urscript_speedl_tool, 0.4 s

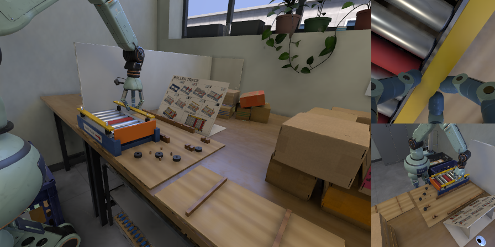R -253 237 843, -5 100 -5, 68 7 73, 19, tips 0 -23 147, 10 10 144, -11 10 144. Base. Camera 1108, 2 34 94, 100 -6 0

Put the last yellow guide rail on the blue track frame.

speedl(in_tool([0.001, 0.001, 0.015, 0.00, 0.00, 0.00]), a=5)
rq_move(248)
set_thumb([0.000, 0.000, 0.000])
set_index([0.000, 0.000, 0.000])
set_middle([0.000, 0.000, 0.000])
set_base([0.000, 0.000, 0.000])
